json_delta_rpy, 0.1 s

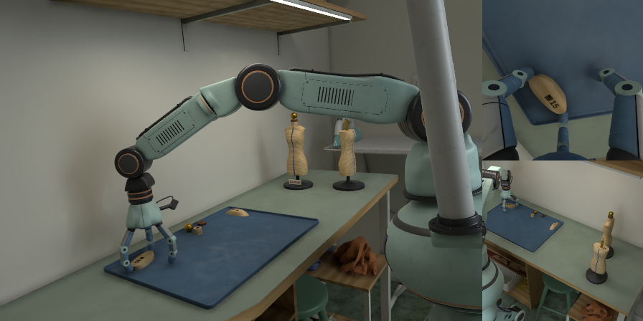R 560 323 21, -3 -1 -100, -75 66 2, 100, tips 0 -58 147, 48 27 147, -51 32 146. Base. Camera -167 889 419, 58 -79 -19, -81 -58 -9

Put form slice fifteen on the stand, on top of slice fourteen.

{"arm": {"grip": 0.66, "thumb": {"thumb_x": 0.0, "thumb_y": 2.6, "thumb_z": 0.1}, "index": {"index_x": -2.5, "index_y": -2.4, "index_z": 0.1}, "middle": {"middle_x": 2.2, "middle_y": -1.6, "middle_z": 0.0}}}
